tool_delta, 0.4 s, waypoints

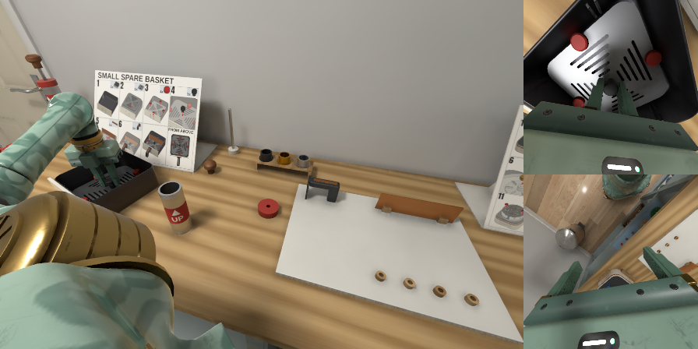R 339 100 -101, 0 100 0, -62 0 78, 110. L -442 408 504, 0 100 0, 98 0 18, 24. Base. Head 52 37. Camera 449, 0 61 80, 100 0 0

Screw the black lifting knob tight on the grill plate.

R500500500 L500500498499500520476
